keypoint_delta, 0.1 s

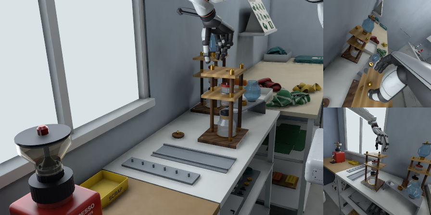R 224 221 1356, 1 100 0, 67 -1 74, 76, tips 21 18 177, 34 115 178, 9 115 178, -14 57 94, -30 56 84. Base. Camera 593, -1 31 95, 100 5 0

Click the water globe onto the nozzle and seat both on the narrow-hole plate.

R534488531496499496501500504t500499500i500501500m500500500r500500499l500500500 B500500500
